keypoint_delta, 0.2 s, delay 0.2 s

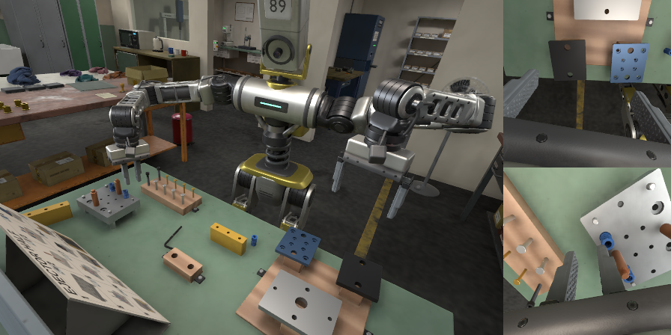R -346 470 732, 0 100 -1, -75 0 -66, 24. L 260 297 455, 0 100 0, -73 0 69, 110. Base. Camera 590, 4 47 88, 100 -9 0

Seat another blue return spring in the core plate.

R501500498 L501501500 B524502587
